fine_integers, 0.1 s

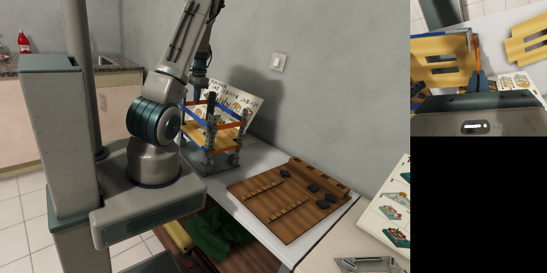R 420 369 239, 0 0 -100, 2 100 0, 4. Base. Camera -148 -513 604, 52 71 -47, 83 -54 11
42035,36881,23894,246,31413,-65,384,0,0,0

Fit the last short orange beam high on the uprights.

42038,36899,23681,239,31402,-79,0,-5,2,1
